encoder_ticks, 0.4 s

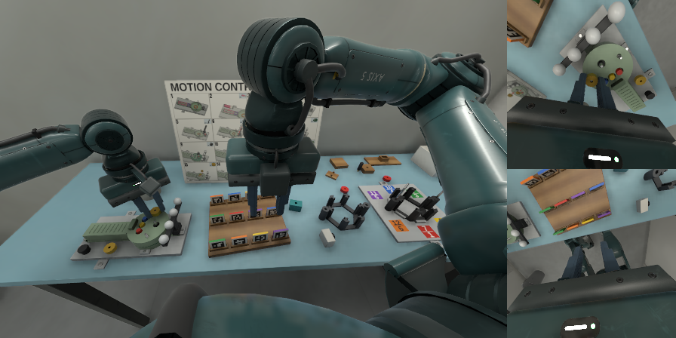R joints 107 37 -76 131 -64 99 -66, 275 -107 178, 0 0 -100, -28 -96 0, 33. L joints 90 36 -85 106 91 -94 -90, 434 118 67, 0 0 -100, -34 94 0, 20. Torso joints 256. Base. Head -19 40. Camera 110 -27 414, 72 -25 -64, -32 -95 0
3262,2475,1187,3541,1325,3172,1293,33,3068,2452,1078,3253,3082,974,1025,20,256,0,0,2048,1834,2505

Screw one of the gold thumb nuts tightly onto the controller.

3262,2475,1186,3542,1325,3172,1293,33,3066,2452,1083,3254,3080,972,423,12,256,0,0,2048,1834,2505
